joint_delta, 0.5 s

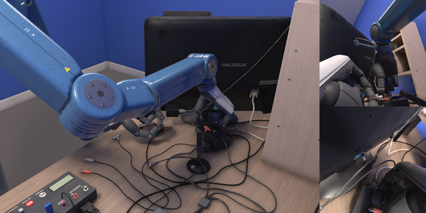R joints 46 22 -61 78 39 -69 40, 777 -63 54, -27 5 -96, 95 16 -26, 9, tips 24 44 154, 25 88 157, 9 61 105, -14 57 93, -30 56 84. L joints 8 14 -68 88 -89 -68 130, 605 -80 72, 85 -25 -46, -52 -35 -78, 0, tips 25 -55 153, 26 -78 156, 9 -64 89, -15 -61 80, -31 -59 72. Torso joints 507. Camera 480 -973 659, 12 87 -48, 99 -13 0

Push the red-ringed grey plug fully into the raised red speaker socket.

R512554515584567491436500t500499500i500500500m500500500r500500499l500500500 L500500500499500500500500t504483491i504518489m500500500r501500500l501500500
